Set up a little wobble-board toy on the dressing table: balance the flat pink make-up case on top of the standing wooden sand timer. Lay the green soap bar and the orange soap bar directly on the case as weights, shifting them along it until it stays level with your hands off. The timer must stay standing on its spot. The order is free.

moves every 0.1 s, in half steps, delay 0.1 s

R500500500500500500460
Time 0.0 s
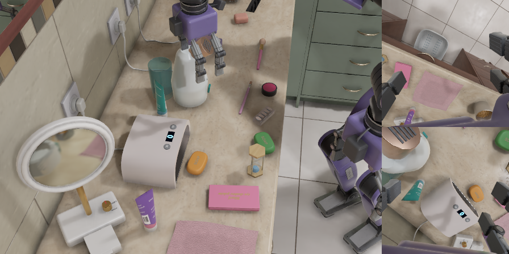C547 R495687480500600500546500411128e524637559 L572678376500600500547500412128e656631375

R500504489500496500460
R502510473503490501460
R504518451503480503500
R503526432503472503460
R503534421503468503460
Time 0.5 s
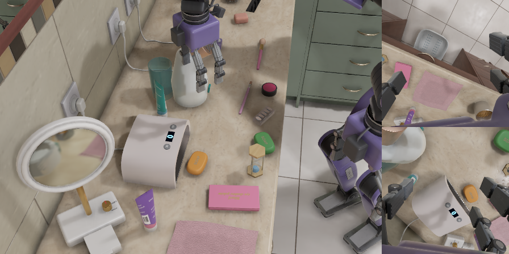C547 R496691470499600502559502419081e523639549 L572678376500600500547500412128e656631375

R504538419504468505500
R505544421504466505500
R506548422504466505500 L500500500
R504556428502466506500
R501562433500466506500
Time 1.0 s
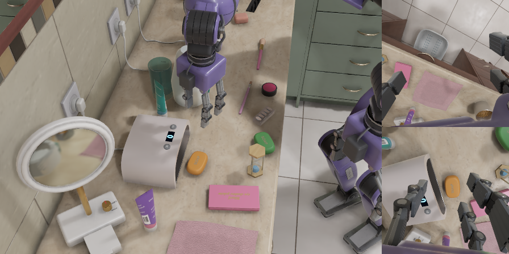C547 R497702450495600505579507440061e523644530 L572678376500600500547500412128e656631375

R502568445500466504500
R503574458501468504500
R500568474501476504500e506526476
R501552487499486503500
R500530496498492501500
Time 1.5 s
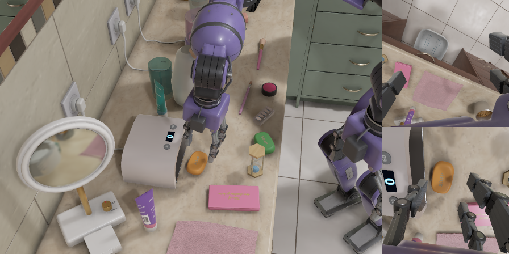C547 R497721438490599505593511464061e525654517 L572678376500600500547500412128e656631375

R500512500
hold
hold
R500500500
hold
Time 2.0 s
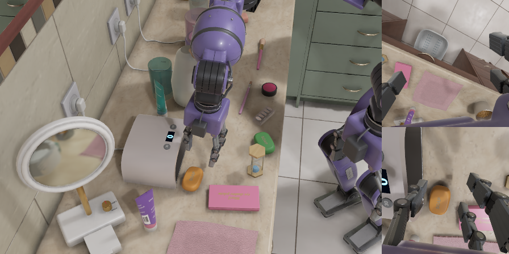C547 R497723438490599504593511466061e525655517 L572678376500600500547500412128e656631375

R499500492
R496500478
R490500465500498500500e514512460
R490500470e513516469
hold
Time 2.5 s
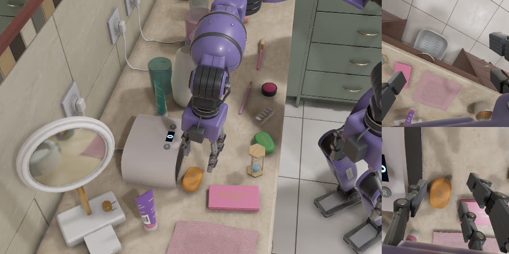C547 R496723432491599504594510466061e528657510 L572678376500600500547500412128e655631375

R497500499
hold
hold
R500500500498500501460
R500500500498500501460
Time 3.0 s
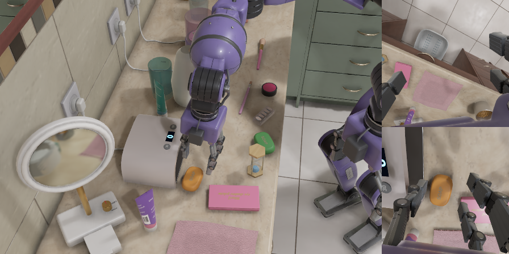C547 R496723432490599504594510467061e528657510 L572678376500600500547500412128e656631375

R500500500500500500460
hold
hold
R500500500500500500461
hold
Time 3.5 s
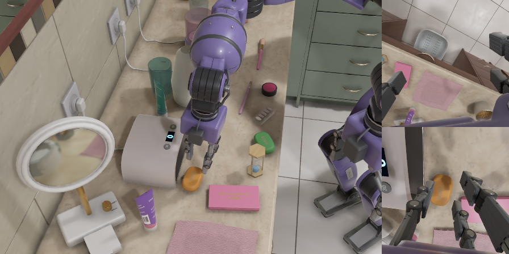C547 R496723432490599503594510466022e528657510 L572678376500600500547500412128e656631375

hold
hold
hold
hold
R499502498500502500500
R497506497499506498500
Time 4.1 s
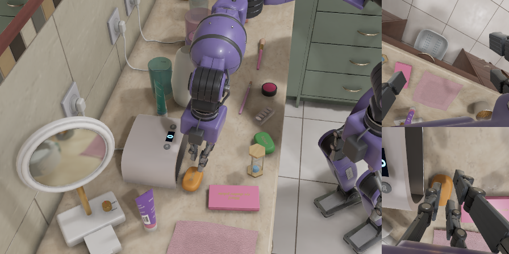C547 R496723432490599503594510466016e528657510 L572678376500600500547500412128e656631375

R494510496499510496500
R491512495498514494500
R488514492497518493500
R487516490495520493500
R488520492496516495500
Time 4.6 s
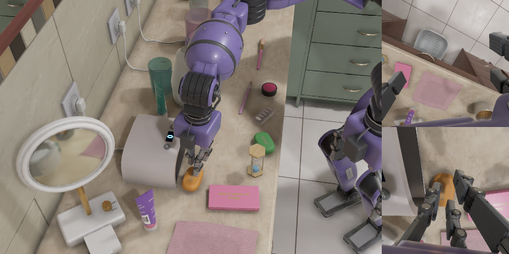C547 R493726430496600502589505454016e529660507 L572678376500600500547500412128e656631375

R489526494496510495500
R493528494496506495500
R497526499
R504516505
R511506511500502500500
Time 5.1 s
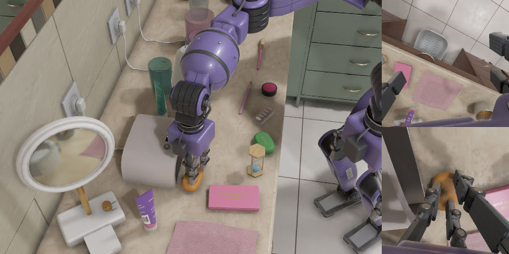C547 R491732429500600500585500448016e531664504 L572678376500600500547500412128e655631375

R517508521500504500500
R522508528500504500500
R527508535502504499500
R527508536501506497500
R527508535501506497500
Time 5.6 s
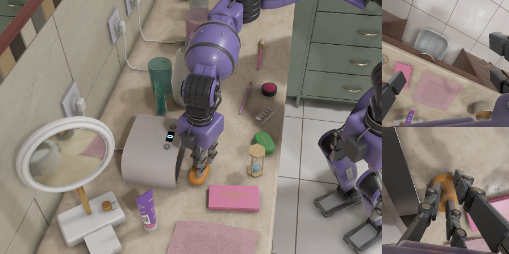C547 R497732436499600499583501445016e526664514 L572678376500600500547500412128e656631375

R526508533501506497500
R522508528
R517508521502504499500
R512500515
R503488507
